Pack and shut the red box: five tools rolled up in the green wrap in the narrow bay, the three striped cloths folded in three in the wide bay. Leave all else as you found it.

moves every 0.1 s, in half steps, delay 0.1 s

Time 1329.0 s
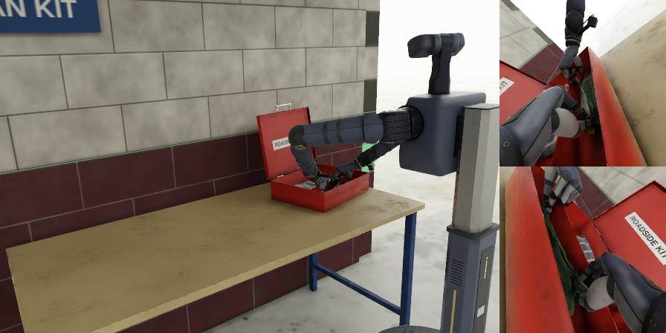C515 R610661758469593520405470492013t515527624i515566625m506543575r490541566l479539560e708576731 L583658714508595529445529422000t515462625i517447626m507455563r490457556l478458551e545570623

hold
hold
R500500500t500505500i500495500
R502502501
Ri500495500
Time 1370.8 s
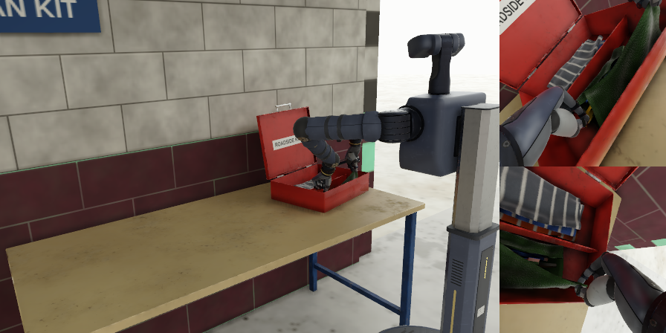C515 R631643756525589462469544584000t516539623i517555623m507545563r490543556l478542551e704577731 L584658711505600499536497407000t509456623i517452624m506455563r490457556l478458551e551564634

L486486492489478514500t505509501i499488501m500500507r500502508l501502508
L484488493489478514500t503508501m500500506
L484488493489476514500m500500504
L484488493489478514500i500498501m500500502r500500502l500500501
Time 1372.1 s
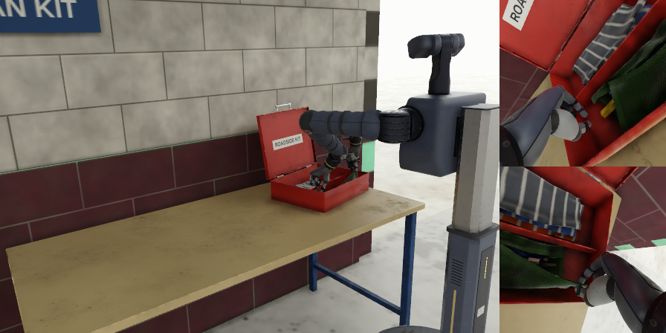C515 R631643756525589462469544584000t516539623i517555623m507545563r490543556l478542551e704577731 L576652707487598482565495424001t515465624i516442625m506456574r490460566l479461559e558559643

L495514501500496500500
L493520500503494499500
L492524502504494500500
L493526503e508514507
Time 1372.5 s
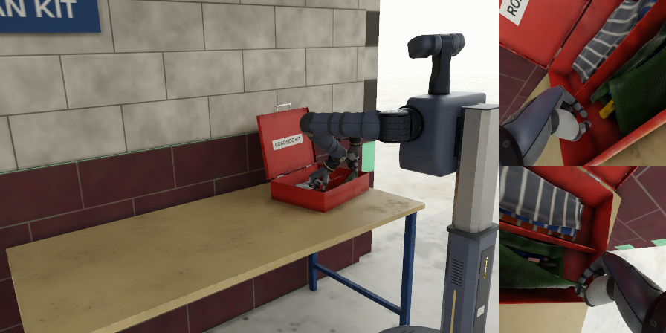C515 R631643756525589462469544584000t516539623i517555623m507545563r490543556l478542551e704577731 L575656708488598483568496426001t515465624i516442625m506456574r490460566l479461559e558562643

L497528501502498501500
L498526499
L500526500
L500524500
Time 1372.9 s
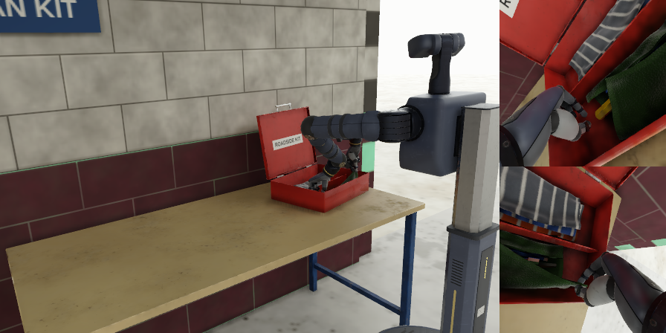C515 R631643756525589462469544584000t516539623i517555623m507545563r490543556l478542551e704577731 L575662708487598484569497427001t515465624i516442625m506456574r490460566l479461559e559565644

L500520500
L500516500
L500510500
L501506498e497512493
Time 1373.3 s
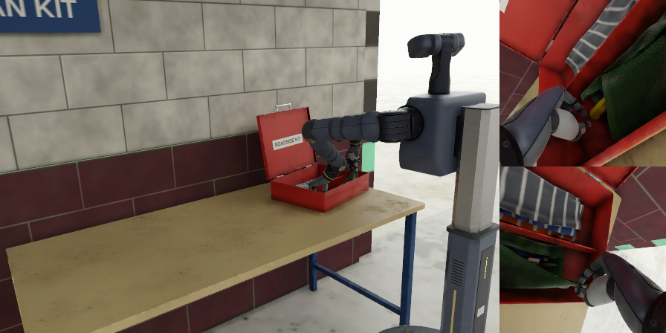C515 R631643756525589462469544584000t516539623i517555623m507545563r490543556l478542551e704577731 L575666708487598484569497427001t515465624i516442625m506456574r490460566l479461559e560569644

hold
L498500499
hold
hold
hold
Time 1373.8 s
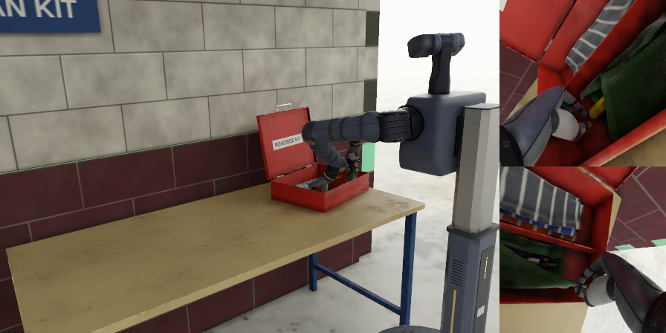C515 R631643756525589462469544584000t516539623i517555623m507545563r490543556l478542551e704577731 L575666708487598484569497427001t515465624i516442625m506456574r490460566l479461559e560570644

L503500502
L507500504
L508500507
L508500507
L509500508e505510503
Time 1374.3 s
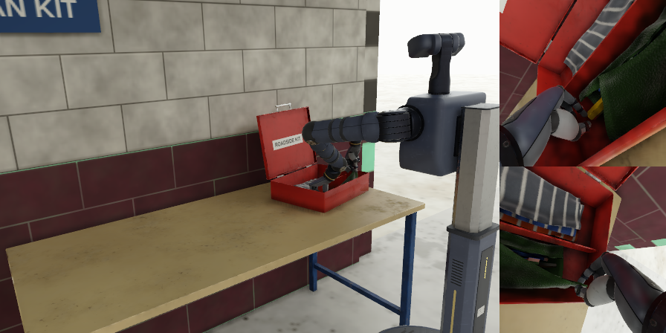C515 R631643756525589462469544584000t516539623i517555623m507545563r490543556l478542551e704577731 L576666709487598484569497427001t515465624i516442625m506456574r490460566l479461559e561571644

L509498508e503514499
L509498508t500501500e503512499
L508500507t501496499i501504499m500500499r500500499l500500499e503514499
L509500508m500500497r500500497l500500498e504516500
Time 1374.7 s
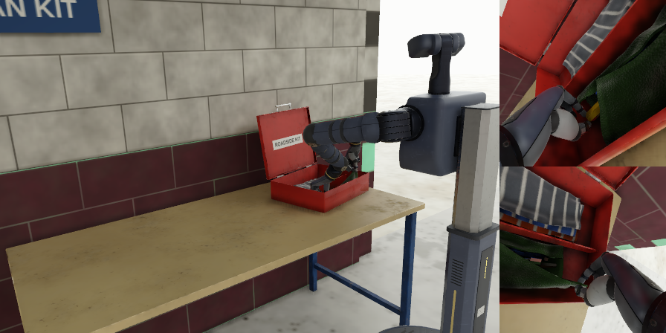C515 R631643756525589462469544584000t516539623i517555623m507545563r490543556l478542551e704577731 L577666711487598484569497427001t515465624i516442625m506456574r490460566l479461559e562573645

L509500508l500500497e504512500
L509500508m500500497r500500497e506516501
L508500507m500500497r500499498l500499498e504512500
L508500507m500500497e504510500
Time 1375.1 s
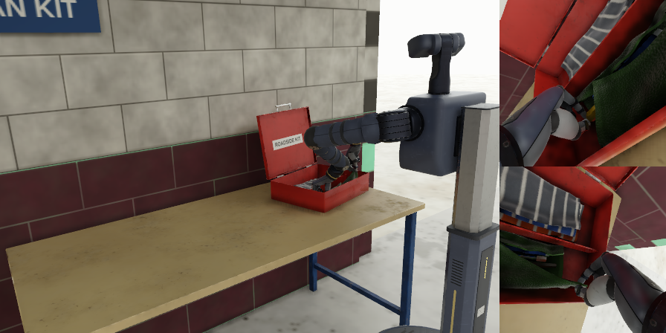C515 R631643756525589462469544584000t516539623i517555623m507545563r490543556l478542551e704577731 L579666712487598484569497427000t515461623i517445624m506456571r490460563l479461557e563576645

L509500508r499499499
L509500508
L509500508
L509500508t500501500i500499500m500500501
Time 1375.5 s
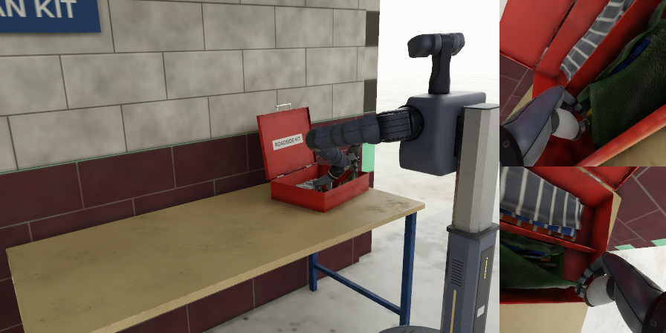C515 R631643756525589462469544584000t516539623i517555623m507545563r490543556l478542551e704577731 L581666714487598484569497427000t516461623i517445624m506456569r490459561l478460555e564578645

L509500508r500500501
L508500507l501501501
L506500506t500499500i500502500
Lt500503501i499497501m500501504r500501503l500502503
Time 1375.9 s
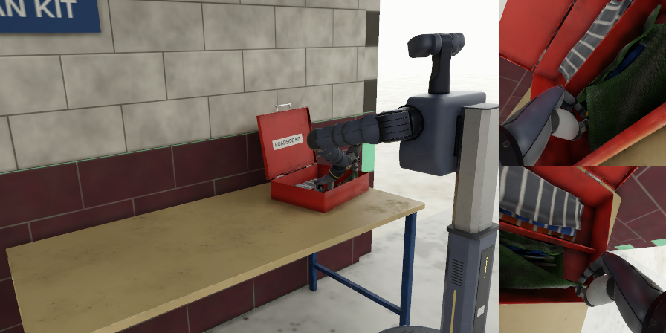C515 R631643756525589462469544584000t516539623i517555623m507545563r490543556l478542551e704577731 L583666716487598484569497427000t515462623i517444624m506456569r490459562l479460556e566578647

Li499496501
Lr500500502l500500502
Li500499500m500499502r500500502
R501498498501496503500 L498494496
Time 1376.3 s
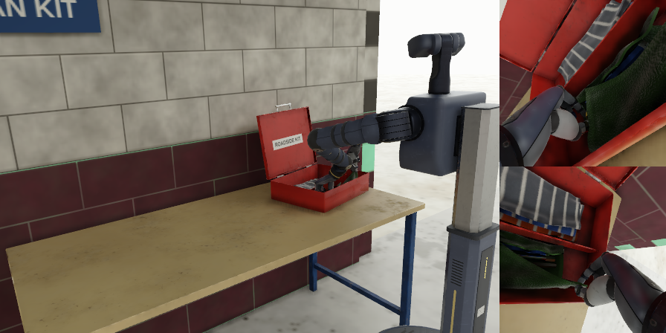C515 R631643756525589462469544584000t516539623i517555623m507545563r490543556l478542551e704577731 L583666716487598484569497427000t515464624i516441625m506457573r490460565l478462559e566578647

R502496497502490504500 L492488490l500500501
R503494495506484506500 L488478488501502498500t500509500i499491500
R502492492508480507500 L487468490500506496500t500511500i499490500
R503492490507478509500 L491462495500510496500e474466485
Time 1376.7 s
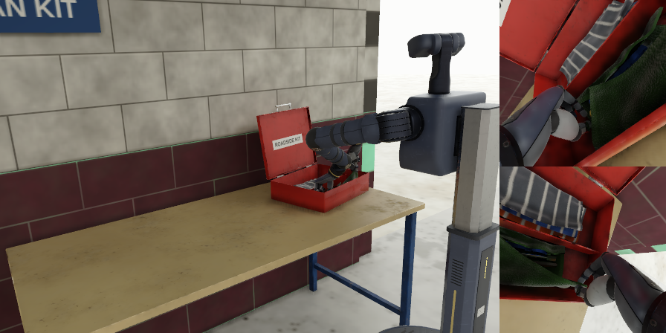C515 R631642756525591466462541583000t516539623i517555623m507545563r490543556l478542551e706577731 L582664715487598484568497427004t515467624i516439625m506456575r490460566l478461560e564577645

R503492490507476509500 L494460499502512497500
R504492493508476510500e528490503 L499458502500514496500
R504492493508476510500 L502458504501516494500i500499500
R505492491507478509500 L506464510500518493500
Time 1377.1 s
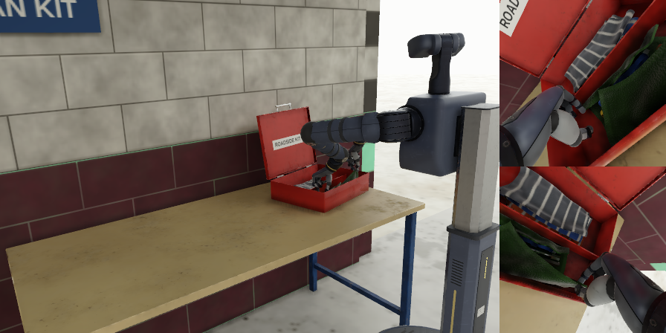C515 R632641754524594476446534577000t517540623i517555624m507545563r490543556l478542551e712576731 L581655714489598486561495421017t515475624i515431625m507456575r490460566l478461560e558570642

R503492490507478509500 L513474517497520493500
R504492493507476509500 L519480523495522492500
R506494494506476510500 L523482528493524491500
R505494491504476509500 L525482529493526491500
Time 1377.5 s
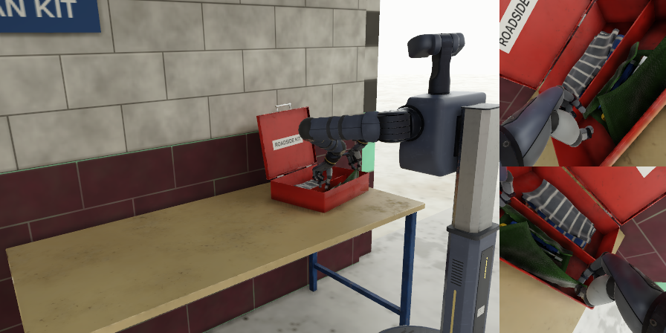C515 R633639753522597485431526568000t517540623i517556624m507545563r490543556l478542551e718575731 L583649718493599486548491413017t515476624i515431625m507456575r490460566l478461560e557566641

R505494491503478511500 L525482529494526490500
R504494493503478511500 L523482528494524490500e512490514
R504496493503476511500 L523482528493524491500e514490515
R506496494503476511500 L523484528493524491500e516494516
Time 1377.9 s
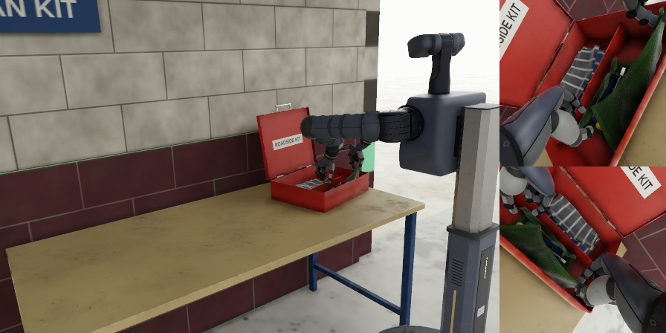C515 R633638751516598492419518555000t517540623i517556624m507545563r490543556l478542551e725575730 L589645724497598482530484406017t515476624i515431625m507456575r490460566l478461560e559564644

R507496492503476511500 L525484529493524491500
R504494493503478511500 L523482528495524492500
R504496493502480508500 L520488521495520492500
R503496495502484508500 L516490516497516493500
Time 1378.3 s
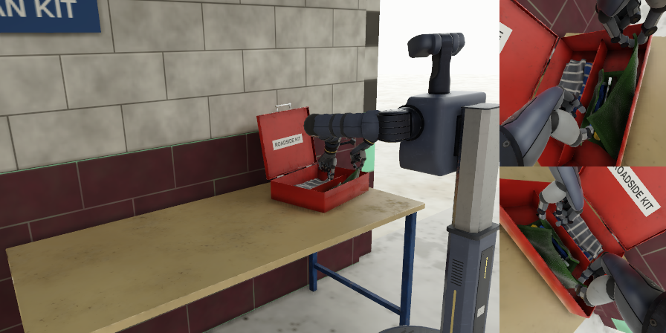C515 R634637750509600496409510540000t517540623i517556624m507545563r490543556l478542551e730576729 L594642730499597477511478403017t515476624i515431625m507456575r490460566l478461560e563564648

R502498497501488505500 L511492513499512495500
R502500497501494503500 L507494509499508497500
hold
R500498500
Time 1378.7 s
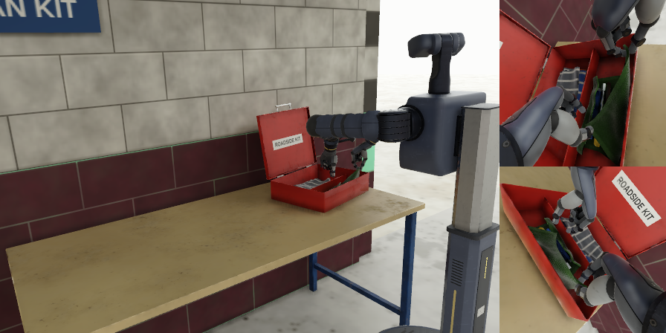C515 R634637749505600498405505531000t517540623i517556624m507545563r490543556l478542551e733576728 L597640733500597475501475403017t515476624i515431625m507456575r490460566l478461560e566565650

hold
hold
hold
hold
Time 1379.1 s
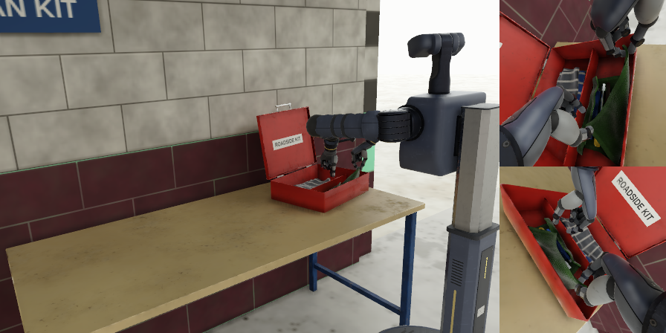C515 R634637749505600498405505532000t517540623i517556624m507545563r490543556l478542551e733576728 L597640733500597475501475403017t515476624i515431625m507456575r490460566l478461560e566565650

L507502504498502499500
L514506508496506500500
L520510514496508500500
L523510516495510501500
